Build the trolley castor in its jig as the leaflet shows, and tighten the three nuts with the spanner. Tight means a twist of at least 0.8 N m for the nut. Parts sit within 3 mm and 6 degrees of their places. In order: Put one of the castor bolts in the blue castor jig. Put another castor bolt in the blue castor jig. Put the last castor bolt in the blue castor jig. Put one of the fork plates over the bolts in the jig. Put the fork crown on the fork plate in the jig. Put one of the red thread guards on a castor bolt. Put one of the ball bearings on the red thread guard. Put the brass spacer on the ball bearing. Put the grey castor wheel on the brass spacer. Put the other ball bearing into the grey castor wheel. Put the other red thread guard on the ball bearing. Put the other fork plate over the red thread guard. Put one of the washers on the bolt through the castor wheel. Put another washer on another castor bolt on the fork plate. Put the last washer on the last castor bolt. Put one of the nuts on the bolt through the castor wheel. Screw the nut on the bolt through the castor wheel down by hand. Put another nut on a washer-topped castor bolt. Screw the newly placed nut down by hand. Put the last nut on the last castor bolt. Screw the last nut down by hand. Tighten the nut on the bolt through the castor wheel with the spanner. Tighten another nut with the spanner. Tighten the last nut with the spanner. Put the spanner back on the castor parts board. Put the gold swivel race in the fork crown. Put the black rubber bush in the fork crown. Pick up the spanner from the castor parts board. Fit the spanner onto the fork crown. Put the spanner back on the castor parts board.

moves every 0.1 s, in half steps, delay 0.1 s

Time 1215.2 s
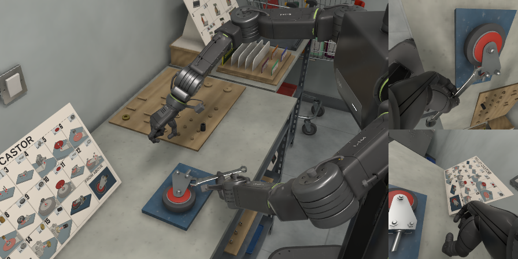C537 R475699496500600500412500452015t514520591i514559591m505536562r491534556l482533550e542634564 L518710472481503598491400501001t513463603i519449605m505450605r492464547l482465543e559638383

L516492585
L513492587
L510494566
L507492542
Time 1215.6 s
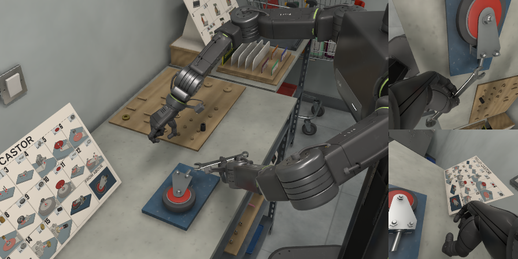C537 R475699496500600500412500452015t514520591i514559591m505536562r491534556l482533550e542634564 L520708487482503598491400501001t513463603i519449605m505450605r492464547l482465543e552636392

L507492523502498493500
L509490519502494485500
L512488519506488473500
L513488523508484464500
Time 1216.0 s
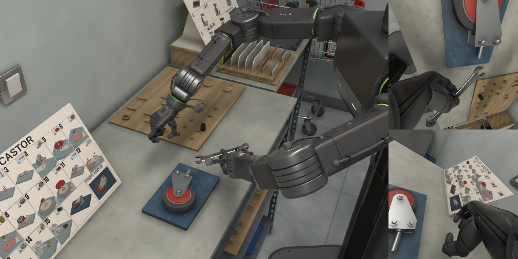C537 R475699497500600500412500452015t514520591i514559591m505536562r491534556l482533550e542634564 L521707493480503598487401500001t513463603i519449605m505450605r492464547l482465543e550635397

L511488525508480455500
L511490525510478451500t499496498m500502499
L513490526510476445500
L514490528509474441500
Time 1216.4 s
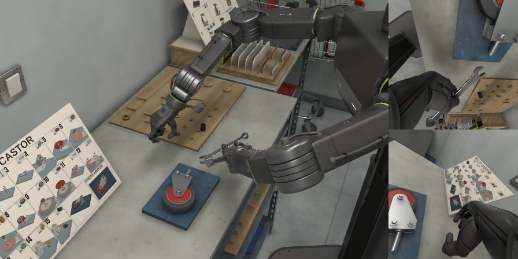C537 R475699497500600500412500452015t514520591i514559591m505536562r491534556l482533550e542634564 L522705497470504595463408492001t513463603i519449605m505450605r492464547l482465543e548635400

L515492529510472438500
L514492531510470435500
L515496532509470431500
L514496531509470428500e491506529
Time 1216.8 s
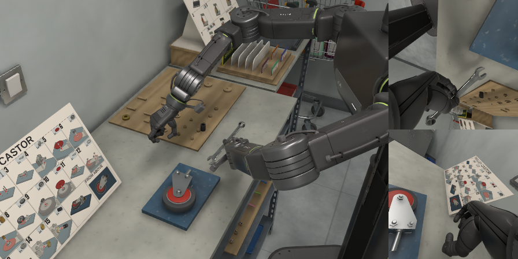C537 R475699497500600500412500452015t514520591i514559591m505536562r491534556l482533550e542634564 L524705502457512589434428478001t513463602i519449605m505450605r492464547l482465543e547636403

L515496532507470427500e491504529
L515498532507470427500e491506532
L514500533506468425500
L514502533505468424500
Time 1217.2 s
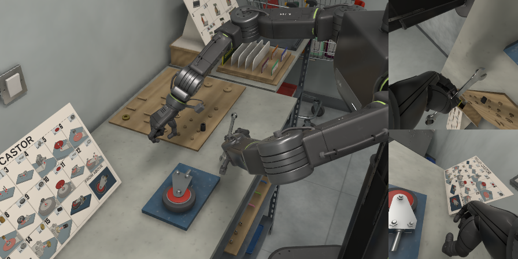C537 R475699497500600500412500452015t514520591i514559591m505536562r491534556l482533550e542634564 L526705508450529581415464460001t513463602i519449605m505450605r492464547l482465543e546637407

L512504535502468424500
L512506535502470424500
L511508533500470425500
L509510532500470428500
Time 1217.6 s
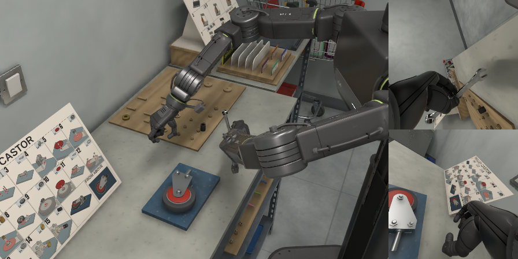C537 R475699497500600500412500452015t514520591i514559591m505536562r491534556l482533550e542634564 L528706514454551573418506443001t513463602i519449604m505450605r492464547l482465543e545638413

L509512532499472429500
L508512530497472430500
L510514529497474433500
L508516527497474436500e504524529
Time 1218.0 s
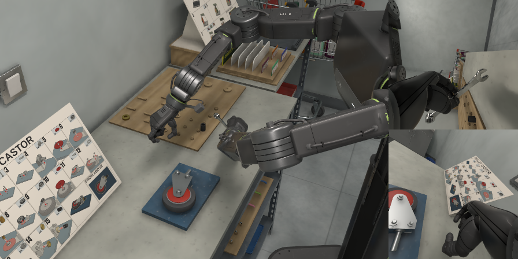C537 R475699497500600500412500452015t514520591i514559591m505536562r491534556l482533550e542634564 L529709520469569565440538430001t513463602i519449604m505450605r492464547l482465543e544641420

L508518527495476440500e505528527
L507518526495478443500e507526526
L504516523495480449500e505524527
L504516523494480454500
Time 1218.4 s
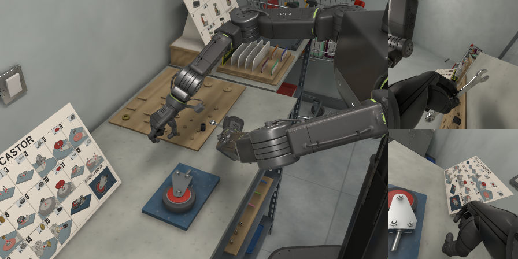C537 R475699497500600500412500452015t514520591i514559591m505536562r491534556l482533550e542634564 L531713525488579560469554422001t513463602i519450604m505450605r492464547l482465543e544645425

L506518522495484464500
L507518520497488473500e508522525
L507518517498494483500e509522522
L506514513e507522520
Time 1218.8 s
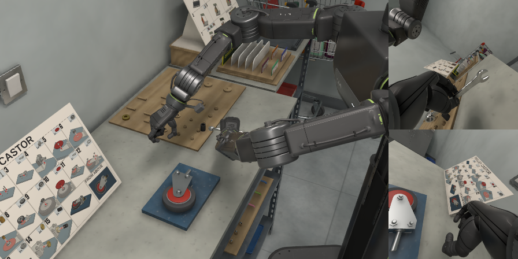C537 R475699497500600500412500452015t514520591i514559591m505536562r491534556l482533550e542634564 L532717529502582557491557418001t513463602i519450604m505450605r492464547l482465543e545648430

L507510507e505512514
hold
hold
hold
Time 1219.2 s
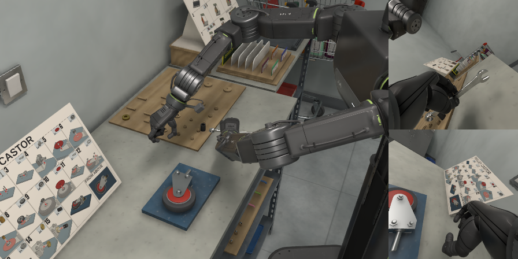C537 R475699497500600500412500452015t514520591i514559591m505536562r491534556l482533550e542634564 L533719531505582557494557418001t512463602i519450604m505450605r492464547l482465543e546651432

hold
hold
L502498496
hold
L502498496
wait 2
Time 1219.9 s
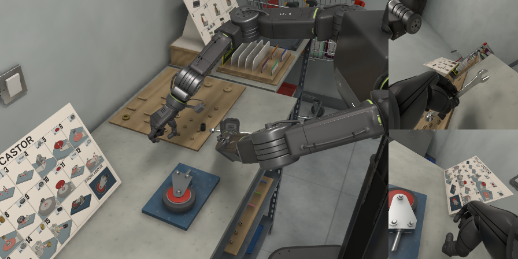C537 R475699497500600500412500452015t514520591i514559591m505536562r491534556l482533550e542634564 L533719530504582557493557418001t512463602i519450604m505450605r492464547l482465543e546651432

L500510497504500499500
L502522496507500496500
L503536497512500492500e522548513
L503542497513500491500e529558517
L503542497513500491500e531558520
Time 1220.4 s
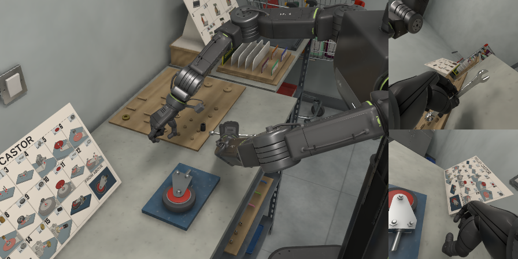C537 R475699497500600500412500452015t514520591i514559591m505536562r491534556l482533550e542634564 L532722530506580560495560420001t512463602i519450604m505450605r492464547l482465543e548655433

L504536496510500494500e528548520
L504526496506500495500e523536517
L503518497e516524512
L501510499e511516509
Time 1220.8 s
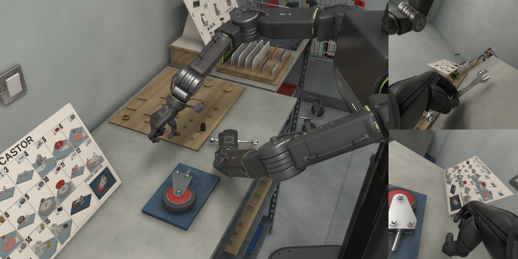C537 R475699497500600500412500452015t514520591i514559591m505536562r491534556l482533550e542634564 L533729530510575565498566425001t512463602i519450604m505450605r492464547l482465543e553664436

L501508499e508512506
L501504499e508510503
L503502497e507510502
L503502497
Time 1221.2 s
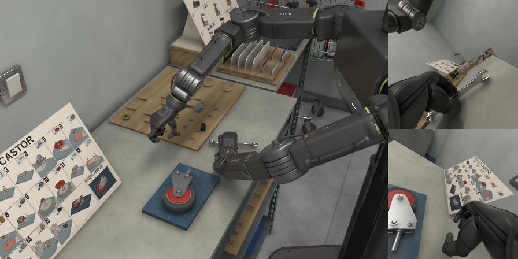C537 R475699497500600500412500452015t514520591i514559591m505536562r491534556l482533550e542634564 L533731530511575565498566425001t512463602i519450604m505450605r492464547l482465543e555666437

Lt501495498
hold
hold
hold
Lt500497500i500501500m500501500
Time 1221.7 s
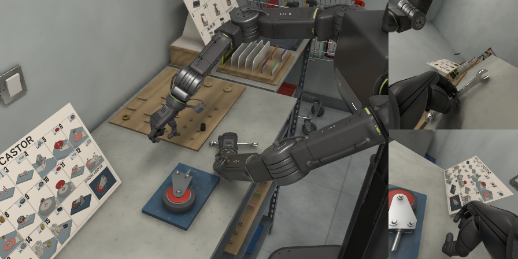C537 R475699497500600500412500452015t514520591i514559591m505536562r491534556l482533550e542634564 L533732530511575565498566425001t513463602i519450604m505450605r492464547l482465543e556667437

L501498499t499500500i500501500m500501500
Lt500501500i500499500m500499500
L501496499t500502500i500498500m500498500e503506497
L501494499t500499500i500501500m500500499e503506495
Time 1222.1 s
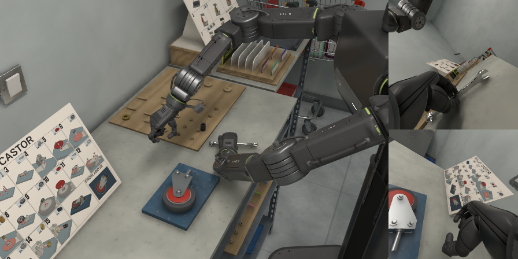C537 R475699497500600500412500452015t514520591i514559591m505536562r491534556l482533550e542634564 L533732530511575565498566425002t513464603i519449605m505449605r492464547l482465543e556667437

L503492497t500500499i500500499
L503490497t500506500i500495500m500496500
L503490497t500518501i500488501m500489501r500501501l501502502
L503488497t500511501i500494501m500495500
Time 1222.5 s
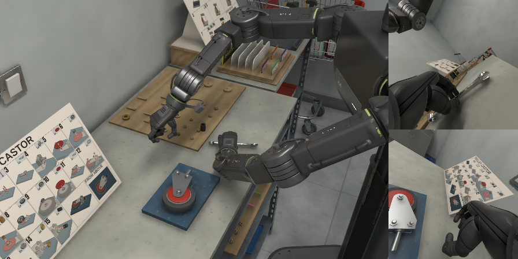C537 R475699497500600500412500452015t514520591i514559591m505536562r491534556l482533550e542634564 L533731530511575565498566425006t512466603i519448604m505448605r492464547l482465543e556667435

L502486496t500514501i500492501m500494500r500501505l500501504
L501478489t500517501i500492500m500494500r500501504l500500503
L499466477t500517500i500494500l500500503
L498452459t500514500i500499500r500500502
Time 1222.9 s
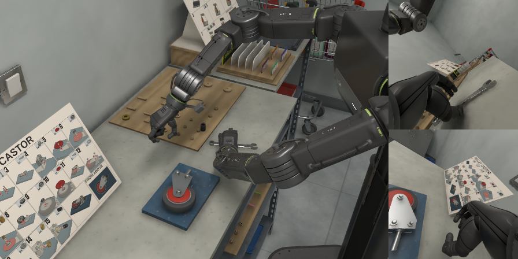C537 R475699497500600500412500452015t514520591i514559591m505536562r491534556l482533550e542634564 L533728530510575565498566425032t513482604i519436606m505438605r492466551l482467547e555666433

L497442439t500502500
L498446440t500495501r500500502l500500501
L500466460l500500502
Lt500496500r500500502
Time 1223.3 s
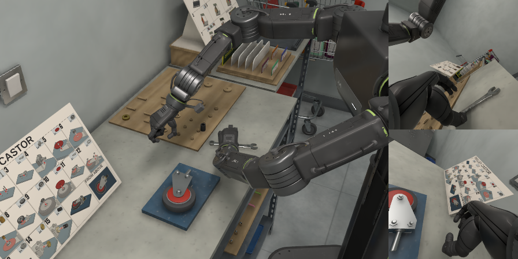C537 R475699497500600500412500452015t514520591i514559591m505536562r491534556l482533550e542634564 L532720521510575565498566424044t513491604i519435606m505435605r492466553l482467548e551660421

hold
hold
hold
hold
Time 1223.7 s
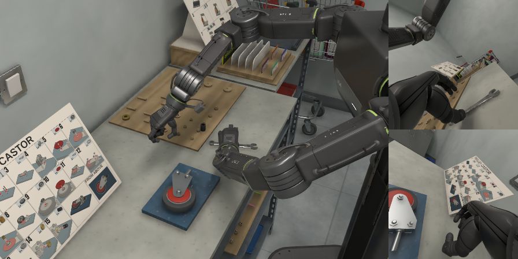C537 R475699497500600500412500452015t514520591i514559591m505536562r491534556l482533550e542634564 L532718519511575565498566425040t513487604i519435606m505435605r492466555l482467550e551659419

R513496518500494500500t500501500 L501490492496494501500t500502500i501497500m500497500
R524496540500488500500i500499500 L498480486492488499500t500508500i501491500m500491500
R534496563500484500500 L493468477486482499500t500513500i500486500m500486500
R541498573500480500500 L490462471483478499500t500517500i500484500m500484500
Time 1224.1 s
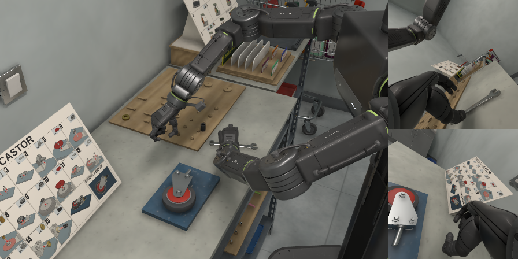C537 R477699499500600500414500450014t514520591i514559591m505536562r491534556l482533550e543633567 L531717518509577564500564423046t513490604i520431606m505431606r492466555l482467550e551657417

R546500582500476500500 L487456461479474500500t500516499i500486499m500484500
R551502585500472500500 L486454451477470499500i500491498
R558504587500470500500e552486571 L485454444476468500500
R565508586501468499500 L485456438476466500500
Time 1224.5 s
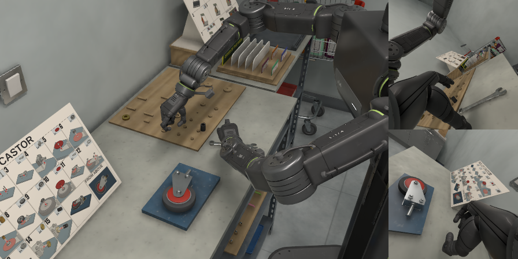C537 R484699514499600500421499438014t514521591i514558591m505536562r491534556l482533550e551632581 L529710512500584555513554417080t513509604i520412605m505411606r492466555l482467550e550650407

R571512581501466499500 L481460434476468500500
R577516576500464497500 L479464431476468500500
R581522565499464499500 L479468431477470499500
R582526553499464499500 L479472433480472499500
